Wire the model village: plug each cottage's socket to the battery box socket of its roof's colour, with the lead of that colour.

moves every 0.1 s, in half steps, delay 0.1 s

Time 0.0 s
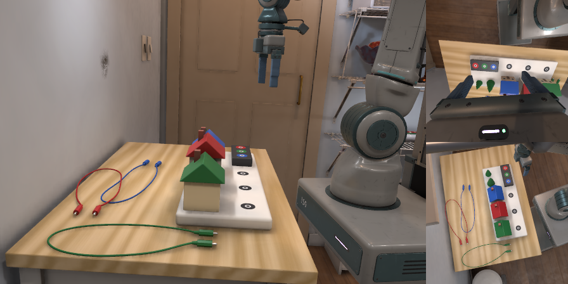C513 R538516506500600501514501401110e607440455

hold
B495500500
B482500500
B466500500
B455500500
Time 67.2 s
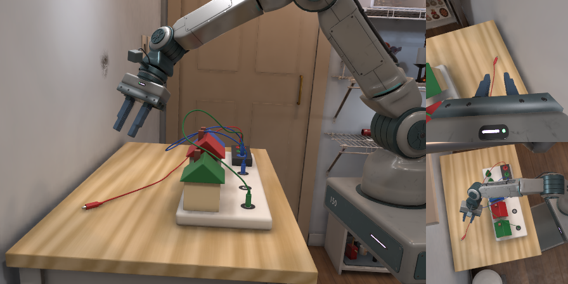C513 R448545451462585463411478540030e550460448

R466586466474526491500
R468586468474526491500
R471588470474526493500
R474588473478522494500
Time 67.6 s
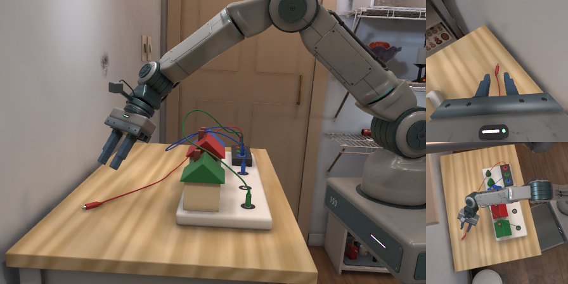C513 R440565443459579454421494561030e537473449

R481572480487514495500
R489548488493506497500
R497522495
hold
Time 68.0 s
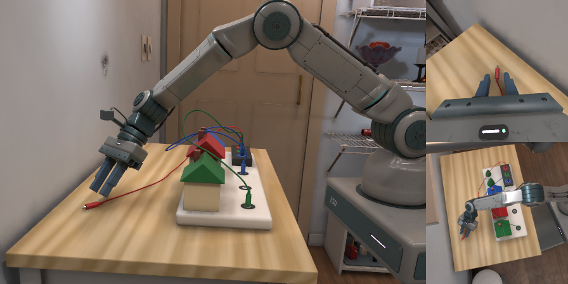C513 R438577440458577451425501566030e531480450

hold
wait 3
R497502497
R495504495
R492506492
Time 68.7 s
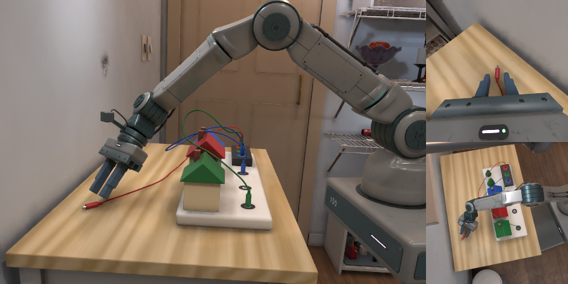C513 R438577440457576452425500566030e531480450

R494504493
R494506493
R494506493
R494508493
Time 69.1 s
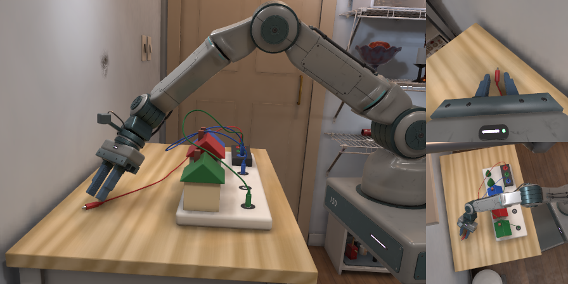C513 R436578438458576452425500566030e530482449

R495508495
R497508497
R500510498
R500512500
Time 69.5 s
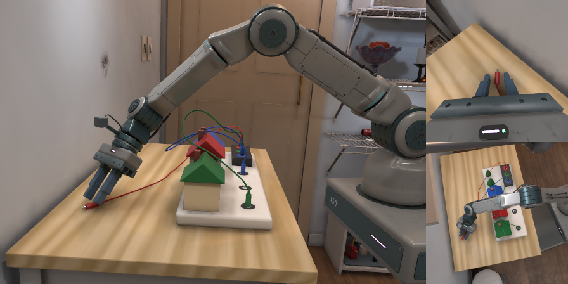C513 R435580437458576451425500566030e529484449

R500512502
R500512502
R500510500
R500512500
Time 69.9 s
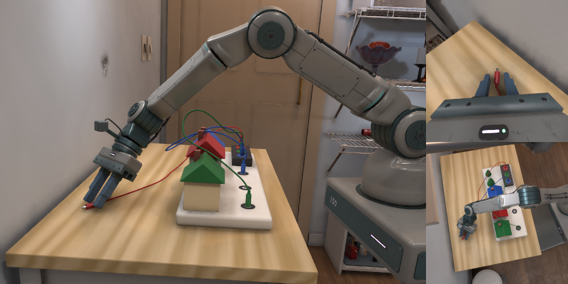C513 R435582437458576452425500566030e529485449

R500500500
hold
hold
hold
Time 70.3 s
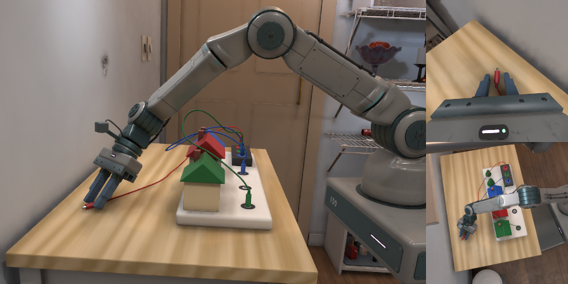C513 R435582437457576452425500566030e529485449

hold
hold
hold
R500502500500500500470
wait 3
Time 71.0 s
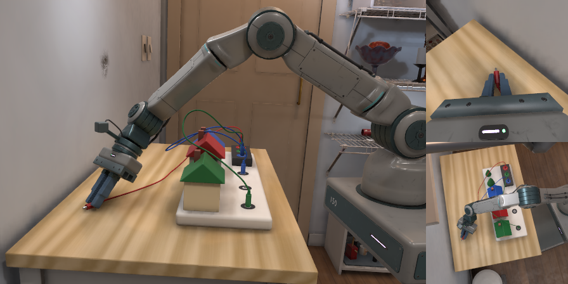C513 R435582437457576452425500566012e529485449

hold
hold
hold
hold
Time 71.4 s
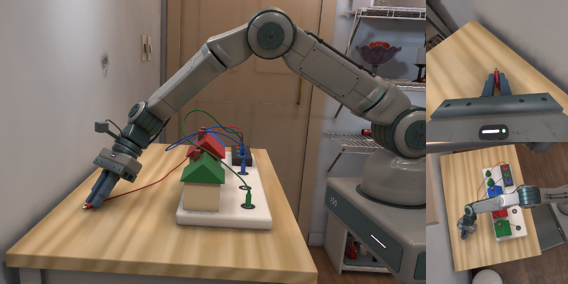C513 R435582437457576452425500566012e529485449

hold
hold
hold
hold
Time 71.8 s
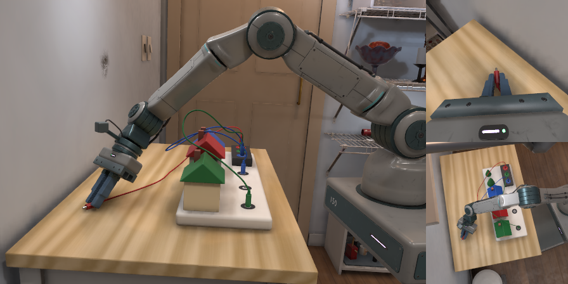C513 R435582437457576452425500566012e529485449

hold
hold
R502498498
R502484498
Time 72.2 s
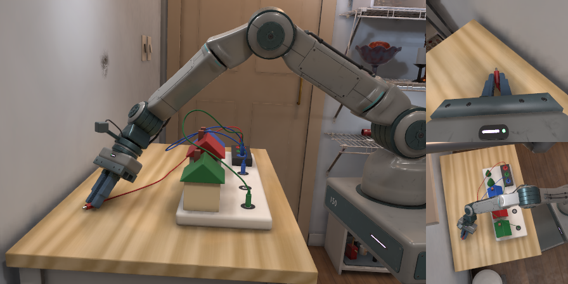C513 R435582437457576452425500566012e529485449

R500464500504498499500
R500432500514494497500
R500406500521488495500
R500388498530484496500
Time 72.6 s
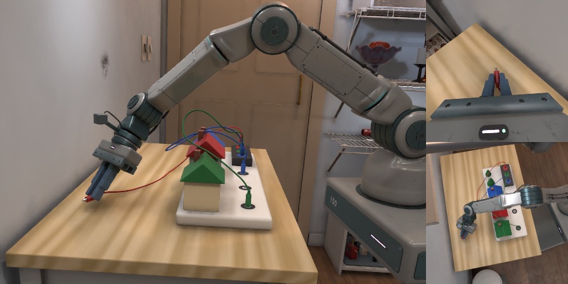C513 R435575437459579454424498565012e531481447

R500386502534484495500
R502386502535484492500
R511388502535482492500
R533396509536482494500
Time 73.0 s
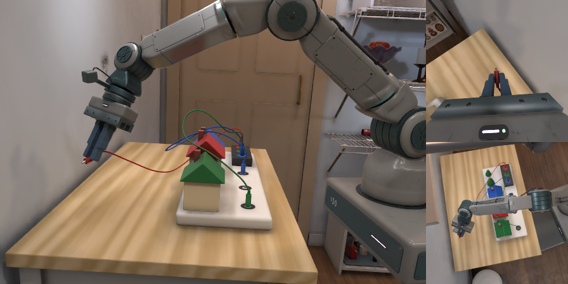C513 R436549437468590471416487553012e538473437

R559410516536482494500
R587434524535482492500
R604460528535482492500e581438466
R613484531535482492500
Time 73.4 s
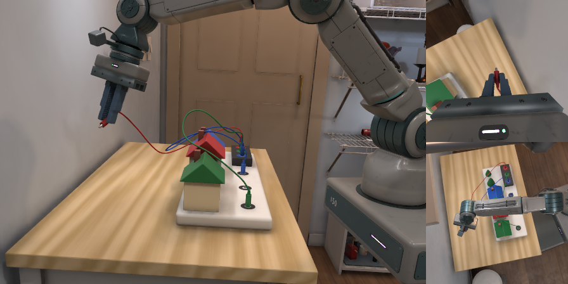C513 R449532441475596491409480537012e552461431

R617496530537480492500
R619502531537480492500
R620502533537482492500
R620502533537482492500
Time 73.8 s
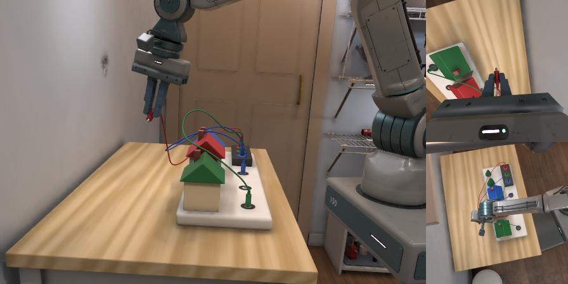C513 R473531447479597513404477519012e572450427

R617502532537482492500
R619504531537482492500
R619504531537482490500
R619508531537482490500
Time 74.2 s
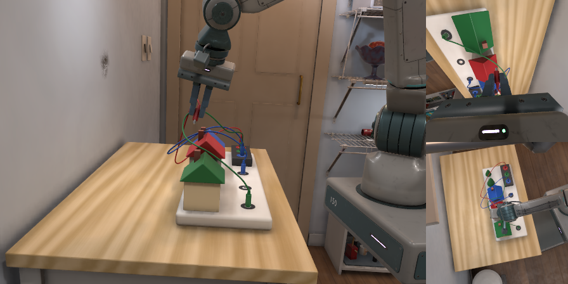C513 R494530453481593533402479503012e587444431

R613518531535482492500
R598542526535482492500
R578568520535482492500
R545592509535482492500
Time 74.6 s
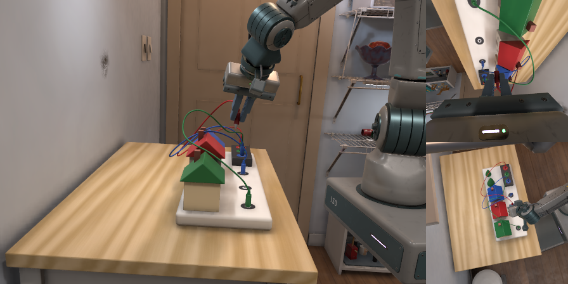C513 R519536459480581555402487484012e600439444

R519606502533484493500
R504610499531486493500
R500602500525486494500
R502578502516490497500
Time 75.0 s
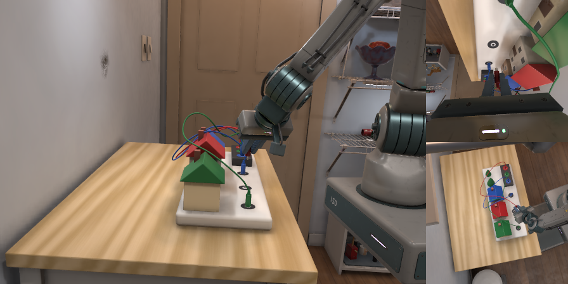C513 R522558459477567570404497471012e589452409

R502550502
R502524500
hold
hold
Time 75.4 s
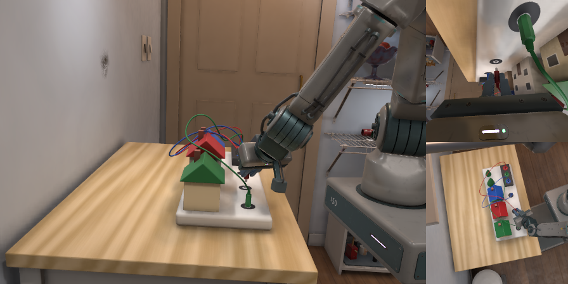C513 R523567459476564572405500468012e586458401

hold
hold
hold
R498506502
R497512505
